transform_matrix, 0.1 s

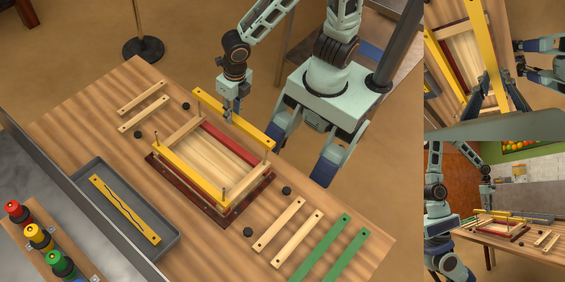R 328 -147 201, 0 0 -100, -100 1 0, 27. Base. Camera 940 347 1154, -42 -40 -81, -68 73 -1
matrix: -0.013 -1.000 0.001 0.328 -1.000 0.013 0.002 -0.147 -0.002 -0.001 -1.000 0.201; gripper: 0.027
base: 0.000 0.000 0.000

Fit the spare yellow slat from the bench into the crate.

matrix: -0.013 -1.000 0.001 0.329 -1.000 0.013 0.002 -0.146 -0.002 -0.001 -1.000 0.199; gripper: 0.000
